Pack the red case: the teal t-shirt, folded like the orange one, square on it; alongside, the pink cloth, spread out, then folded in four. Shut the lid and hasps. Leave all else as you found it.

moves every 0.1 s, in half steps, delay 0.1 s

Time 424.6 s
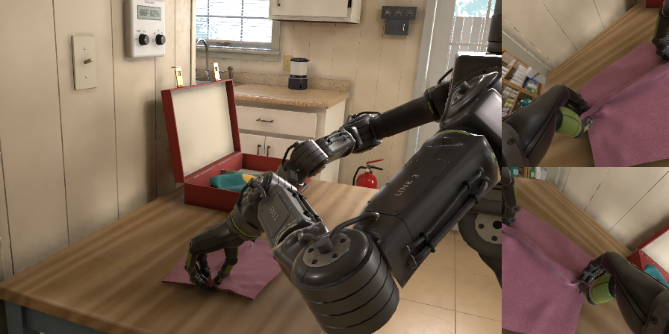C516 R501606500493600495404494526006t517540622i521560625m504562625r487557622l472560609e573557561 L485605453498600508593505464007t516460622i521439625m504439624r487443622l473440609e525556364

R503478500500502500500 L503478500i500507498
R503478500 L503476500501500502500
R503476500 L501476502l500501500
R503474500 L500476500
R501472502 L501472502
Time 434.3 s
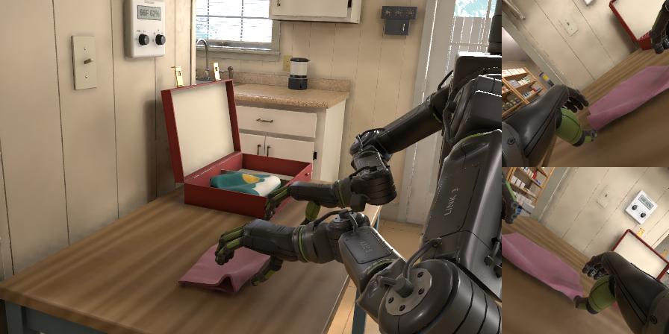C516 R518595495449585512419448528050t515515624i521579625m504579625r487580622l472582610e580567558 L498595446454585527577553463049t514485624i521421626m504421626r487420622l473418610e544556348

R502468503494500485500t500497500i500502500m500503500r500503500l500503500e488482504 L502468499494500485500t501503500i500497500m500497500r500497500l500497500
R502466503495500486500m500502500e489484505 L502464499494500485500
R502466503493500487500e488484504 L502466499493500487500r500499500
R504478502 L500476500t500501500
R504492502 L501490502499500498500
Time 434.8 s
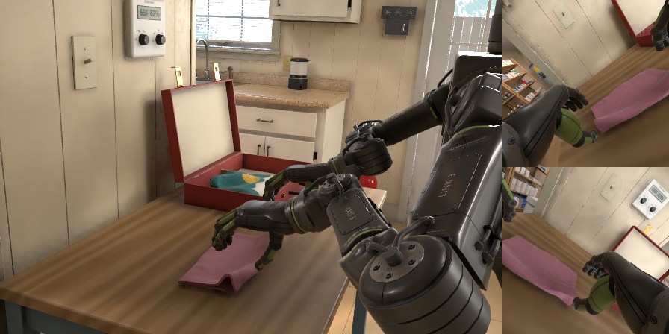C516 R518587495461592507413460530055t514512624i521582625m504582625r487583622l472585610e576562559 L498587445466592522583540460056t515488624i521418626m504418626r487417622l473415610e539550348

hold
L503498500
Rt501501500i500499500m500499500r500499500l500498500 Lt500499500m500501500r500501500l500502500
R500500500500500497500 L500500503500500497500t500494500i500502500m500502500
R496504498498502494500m500500501r500497500l500497500 L499504506498500494500t500497500i500503500m500503500r500503500l500503500
R493508497497502492500t500507500i500497500m500499500 L497506507497498492500t500491499i500505499m500503499
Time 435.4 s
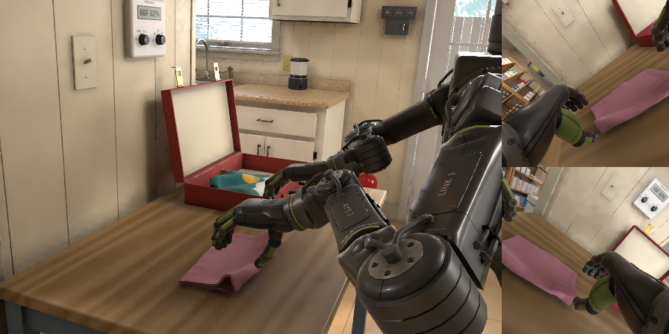C516 R518587495462592507413462530054t515512624i521581625m504581625r487582622l472583610e576562559 L498587446468592521583538460052t515486624i521419626m504419626r487418622l473417610e538550348

R493510497497500492500t500504500i500496500m500496500r500496500l500497500 L497508507497498492500t500498500i500504500m500504500r500504500l500502500
R494514499496500491500t500511499i500494500m500496499 L496512508497500492500t500492499i500504500m500503500r500503500l500503500
R496516498495500489500t500503500m500496500r500495500l500497500 L496516508497500490500t500499500i500504500m500504500r500504500e487502512
R493518497495502489500t500505500m500498500l500497500 L496518508496498488500t500493499i500504499m500502499r500504500l500504500
R493520497495502489500t501513498i500492499m500495499r500496500l500495500 L495518506496498488500t501485497i500509499m500505499r500506500l500506500
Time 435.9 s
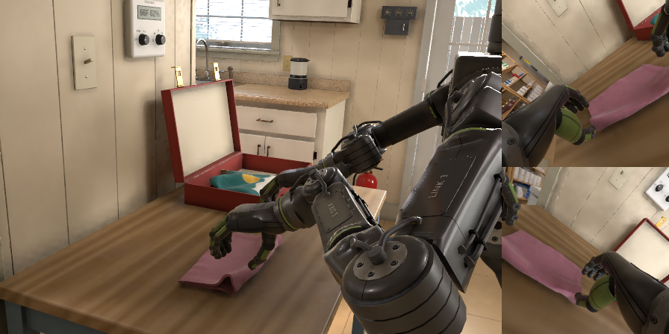C516 R516591494471596504410471532040t515521624i521575625m504577625r487576622l472579610e575563558 L496591447476595518587529460039t515479624i521426625m504424625r487423622l473421610e535552351

R494522499496500491500t500501500i500499500m500499500 L496520505496500488500t500497500i500502500m500501500r500504500
R496524501497500492500t500509498i500494499m500496499r500497500l500497500 L496522505496500491500t501490498i500507499m500505500r500503500
R497526502496500495500t499494502i500501501m500497501 L499524506t499505502i500499501m500499501
R498526501t500501500i500499500m500500501l500499500 L500526503t500496500i500503500m500501500r500502500l500502500
R501524502t500494502i500501501m500498501e504502499 L501526502t499507502i500498501m500502501r500501500
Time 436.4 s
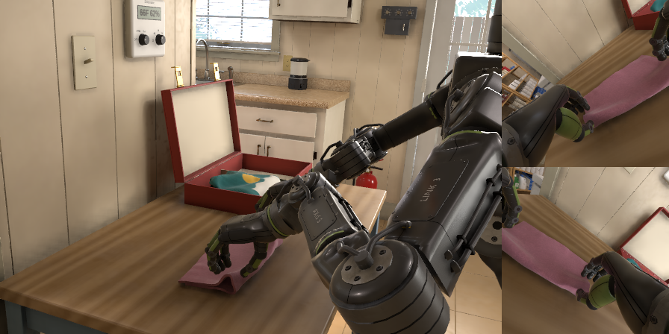C516 R514599494478598501408479534030t515527624i521570625m504572625r487572622l472574610e576565557 L495598449484597515589521460026t516470623i521432625m504428625r487429622l473426610e534555354

R501522502t500498500m500499500r500499500l500499500 L501524502m500501500r500501500
R501520502t500497500m500498499 L500520503m500502500
R501518502t500499500m500499500 L501516502
R501508502
L501500502m500501500
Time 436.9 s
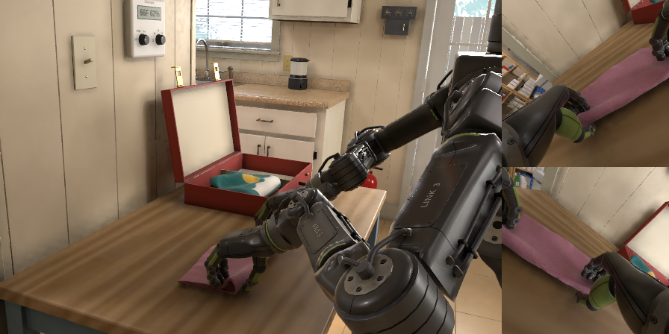C516 R514605494478598501408479534032t515523624i521570626m504571625r487571622l472573610e578566557 L495604449484597515589521460030t515475624i521431625m504430625r487430622l473428610e535557355

L501498502
R503498500
Rt500501500i500498500m500499500r500495500l500495500 Lt500498500i500501500r500505500l499505500
R504498499t500506499i500496499m500498499r500494500l500493500 L504498499t500499500m500501500r500501500l499501500
R509498499t501511498i500494499m500497499r500494500 L507498500t500499500m499500500r500503500l500503500
R510498497t501516496i500492498m500495499l500497500 L507498500t500495499i500503500m500502500r500504500l500504500
R509498499t501516496i500492498m500495499r500498500l500498500 L509498499t501490498i500505499m500503499
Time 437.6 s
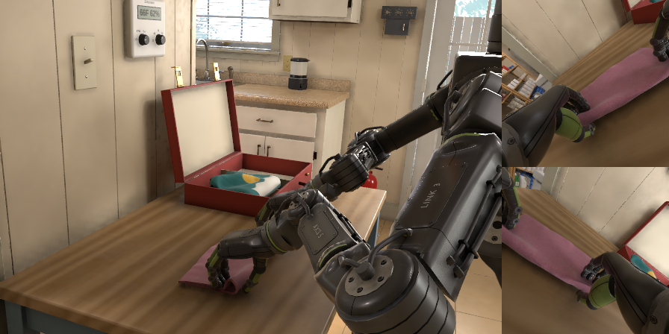C516 R514605493478598501408479534024t515529624i521566625m504569625r487565622l472567610e578567557 L495604449483597515589521460028t515474625i521432625m504431625r487432622l472430610e535558355

R508498497i500493498m500495499r500498500l500497500 L509498499t501487497i500507498m500504499
R509498499t500504499r500497500l501497500 L507498500r500502500l500502499
R509498499t500500501i500498500m500498500r500496500l501497500 L507498500t500496499i500502500m500502500r500502500l500502499
R509500499t500498501l500497500 L509496499r500502500l500502500
R509500499 L508496497t500501500r500502500
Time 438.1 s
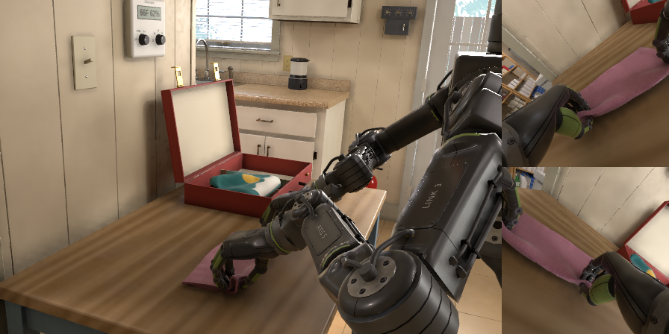C516 R516605493478598501408479534005t516541621i521560623m504563624r487561622l473563610e578567557 L496604448484597515589521460010t516462622i521438624m504435624r487438622l472436609e536557354

R509498499t500498501i500499501m500499501r500498500l500498500 L506498498t500502501m500501500r500502500l500502500
R509498499 L507498500
R509498499l500498500 L507498500t500502501
R506498498t499499501m500498500r500498500l500498500 Lr500501500l500501500
Rt499498501 Lt500502501i500499501
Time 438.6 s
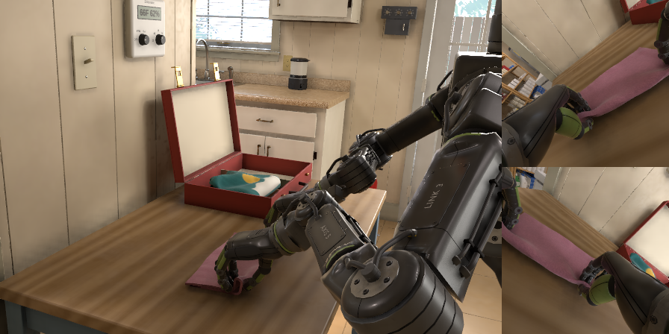C516 R518605492478598501408479534007t516538622i521559625m504562625r487558622l472560610e579568556 L498604448484597515589521460012t516464623i521438624m504436625r487440622l472438609e536557353

Rr500498500l500498500 Lt499503501
Rt500498500r500498500 Ll500501500
Lr500501500
Rt500498500 L503496500m500501501
R501494502501500502500t500497501i500502501m500501501r500503500l500503500 L503494500t500502501i500499500m500500501r500498500l500498500
R501492502501500504500t500493501i500507501m500505500r500509500l499509500 L501490502501500502500t500506501i500496500m500497501r500492500l500492500
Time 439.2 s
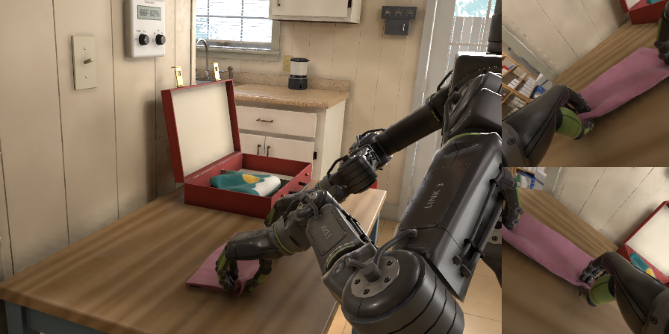C516 R518605492478598501408479534010t515535623i521559625m504560625r487555622l472557610e579568556 L498604447484597515589521460015t515467624i521437625m504436625r488442622l473439609e537557353

R501490502501500504500t500492501i500508500m500507500r500512500l500509500 L498490501502500503500t500507500i500494500m500495500r500490500l500491500
R500492503501500504500t500492501i500508500m500507500l501510500 L498492501502500503500t500508500i500494500m500494500r500490500l500490500
Rt500495500m500505500r500507500l501507500 Li500496500
R500498503t500495500i500505500m500505500r500506500l500507500 L501498502t500505500i500496500m500496500r500496500l500495500
R498498504499500498500i500503500m500503500 L500498503499500498500
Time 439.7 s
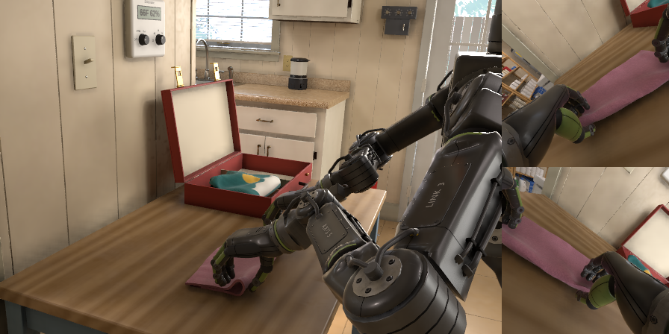C516 R517603492475597501409476533029t515525625i521569625m504569625r487569622l473571610e579568556 L497603448482597517589523460032t515476625i521430625m504430626r487429622l473427609e537556353

R498498504499500496500t500496500i500504500m500504500r500504500l500504499 L498498504498500497500t500503500i500497500m500497500r500497500l500497500
R497498502 L498496504498500497500
R498498501498500497500t500496500i500504500m500504500r500504500l500504500 L498496501498500497500t500503500i500497500m500497500r500497500l500497500
R498496501498500497500e492490503 L498498501
R498496504 L498498501499500498500
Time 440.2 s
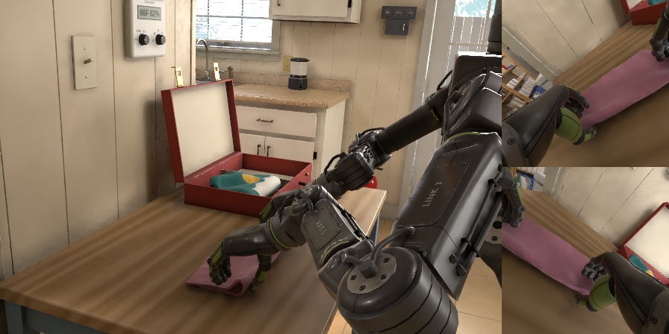C516 R516603493478598500408479534040t515520624i521574625m504575625r487575622l472577609e578567556 L496602448485598515589520460040t515480624i521426625m504425626r487425622l473423609e535557354

L501498502
hold
hold
R503500500499500498500
R503504500499500496500 L503502500499500498500
R501508502499500496500 L501508502498500497500
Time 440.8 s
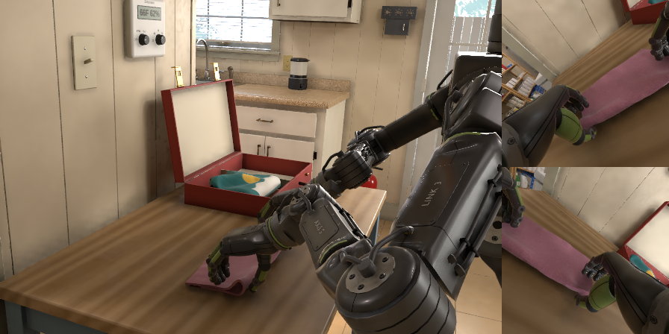C516 R516603493480598500408481534042t515519624i521576625m504576625r487576622l472578609e578566557 L496603448486598515589519460042t515481624i521425625m504425626r487424622l473422609e535557354

R501508502498500497500 L501510502498500497500
R501508502498500497500 L501508502498502497500
R503508500499498496500 L504508502
R503496500500500500500 L503498500500500500500
hold
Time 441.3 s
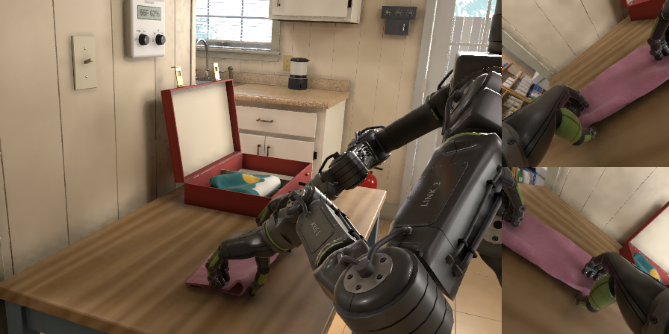C516 R516605493483599499407485533041t515519624i521576625m504576625r487576622l472578609e578566557 L496605448488598513590516459041t514481624i521425625m504425626r487424622l473422609e535557355

Lt501501500
hold
hold
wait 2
R500500500498498494500 L501500502498500494500
R498502501497498490500 L500500503496500491500
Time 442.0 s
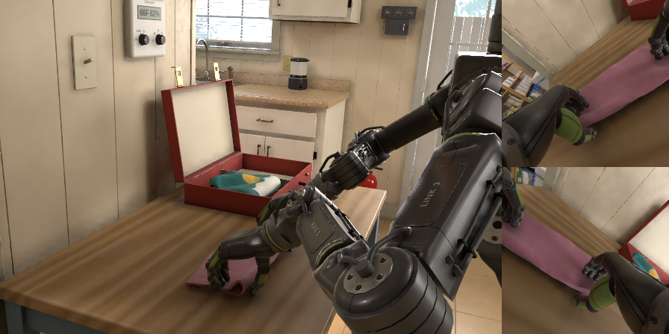C516 R516605493482598499407484534042t515519624i521576625m504576625r487576622l472578609e578566557 L496605448488598513590516459042t515482624i521425625m504425626r487424622l473422609e535557355

R500504503 L500502503495500494500
R501504502499500498500 L501502502
L503502500
R503504500t500502500r500495500l500495500 Lt500499500i500501500m500501500r500505500l500506500
Rt501507499i500497500m500499500r500494500l500494500 Lt500494500i500503500m500502500r500506500
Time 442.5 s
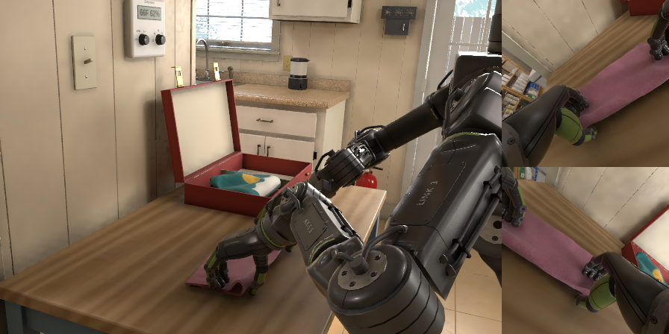C516 R516606493487599497406489533042t515519624i521575625m504575625r487576622l472578609e577566557 L496605448493599511590511458042t515481624i521425625m504425625r487424622l473422609e533557356

Rt501513498i500494499m500497499 Lt501488498i500506499m500503499
Rt501518496i500491498m500495499 L503504500t501483497i500509499m500505499r500503500l500502500
Rt501514497i500492499m500495500r500498500l501498500 Lt501485496i500509498m500506499r500503500l500503500
Rt501509498i500493499m500495500r500497500l501497500 Lt500491498i500507499m500506500r500503500l500504500
Rt500503500i500496500r500496500l500496500 Lt500499500r500504500l500504500
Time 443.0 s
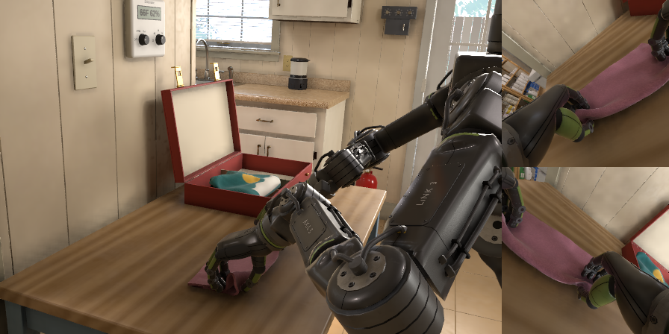C516 R515606493487599497406489533019t516535621i521568624m504572624r487570622l472572609e577566557 L496605448492599511590511458020t516466622i521432625m504429624r487431622l473429609e533557356

Rt499498501i500498500m500497500r500496500l500496500 Lt499504502i500502501r500504500l500504500
R506504501t499495502r500496500l500497500 Lt499506502l500503500
Rt499495502i500500501l500497500 L503504500t499505502i500500501r500503500l500503500
Rt499495502i500501501m500499501 Lm500502501l500503500
R503504500r500499500 Lt500502501r500502500
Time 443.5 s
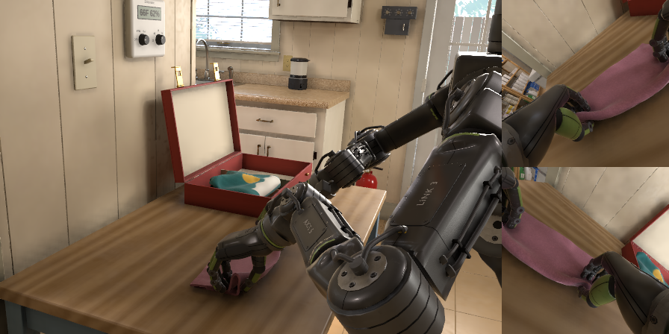C516 R515606493487599497406488533018t516534623i521566625m504569624r487564622l472567609e577566557 L496605448492599511590512458019t515468623i521436625m504433624r487437622l473435609e533557356

Rt500497501r500499500l500499500 L504504499t500502501i500499500
Rt500497500i500501500r500501500l500501500 L504504499t500503500i500498500m500500501r500498500l499498500
Rt500495500i500503500m500501500r500504500l500504500 Lt500504500i500496500m500498500r500494500l499494500
Rt500494500r500506500l500506500 Lt500505500i500495500m500497500r500492500l500492500
R506502501i500503501m500501501 Li500495501
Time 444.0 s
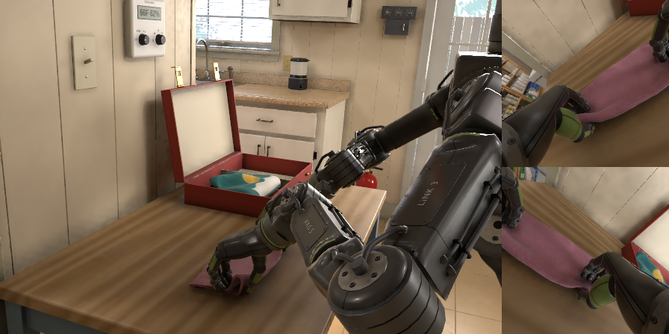C516 R515606493487599498406488533025t515528624i521567625m504568624r487566622l472568610e577566557 L496605448492599511590512458024t515473624i521434625m504433625r487434622l472433609e533557356

Ri500503501r501504500 Li500496501m500497501
R503504500t500500501i500501501m500501501r500498500l500497500 L503502500t500499501i500498501m500498501r500504500l500504500
Rt501507499i500497499m500499500r500495500l500495500 Lt500494499i500502499m500500501r500505500l500505500
Rt501514497i500493498m500497499 Lt501488498i500505499m500502500
Rt501516496i500491498m500496499r500496500l500497500 Lt501486496i500507498m500504499r500503500l500503500
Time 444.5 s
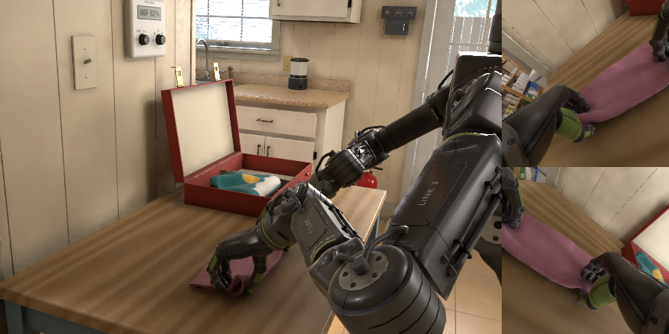C516 R516606493487599498406488533025t515528624i521567625m504569625r487566622l472567610e577566557 L496605448492599511590511458024t515471624i521432625m504432625r487434622l473433609e533557356

Lt501489497i500506499
R506502501t501507498i500495499m500497500r500498500l500498500 Lt501492498i500506499m500504500r500502500l500502500
Rt500505499i500495499m500497500r500497500
R506504501t500504499m500497500l500498500 L504504499t500495499i499505499m500503500r500502500l500502500
Rt500504499i499495499m500497500r500498500l500498500 Lt500495498i499505499m500504499r500503500l500502500
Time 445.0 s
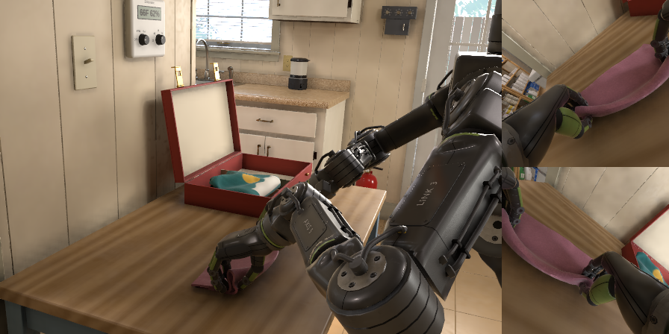C516 R515606493487599498406488533006t516542621i521561624m504564624r487562622l472564610e577566557 L496605449492599511590512458007t516459621i521438624m504435624r487437622l473435609e533557356

Rt500505499i499494499m500497500r500498500l501497500 L504504499t500494498i500505499l500502500
Rm500497500r500498500 Li500505499m500504499l500502500
Ri500494498m500497499r500498500 Lr500501500
Rt501506498i500493498m500496500r500497500l500498500 Lt500494498i500506498
Lm501504500r500501500
Rt500507498m500497500
Ri500493498l500499500 Ll500501500
Rm500497499r500499500 Lt500493498
Rt500508497i499492497m500496499l500499500 L504502499r500501500
